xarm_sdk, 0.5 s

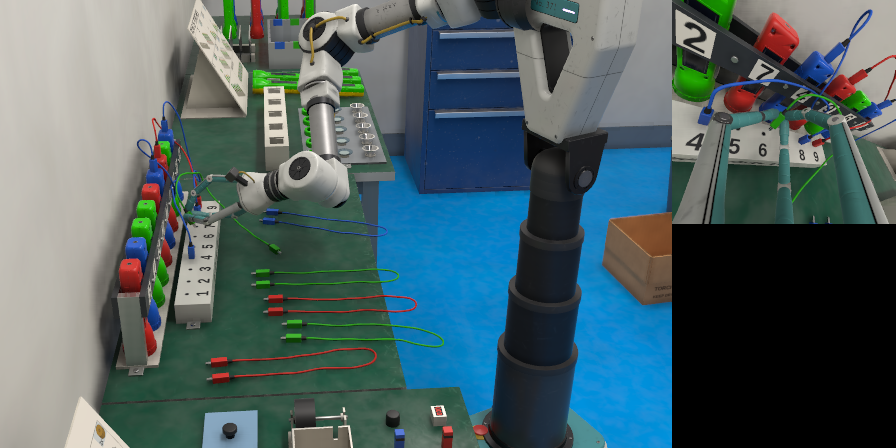R 592 -414 93, 61 -67 -42, -67 -72 18, 6, tips 0 -14 199, 6 4 198, -6 4 198. Base. Camera 1041 1111 863, -41 -79 -45, -89 46 0
arm.set_servo_cartesian([592.3, -414.0, 92.9, 156.7, -62.9, -21.9])
arm.set_gripper_position(31)
arm.move_thumb(0.0, -14.3, 199.1)
arm.move_index(6.2, 3.6, 197.9)
arm.move_middle(-5.9, 4.0, 197.9)
base.move(0.0, 0.0, 0.0)

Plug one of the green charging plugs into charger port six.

arm.set_servo_cartesian([593.1, -414.7, 72.8, 160.1, -62.9, -25.5])
arm.set_gripper_position(36)
arm.move_thumb(0.0, 8.5, 190.1)
arm.move_index(0.7, -10.6, 193.5)
arm.move_middle(0.3, -11.1, 192.8)
base.move(0.0, 0.1, 0.0)
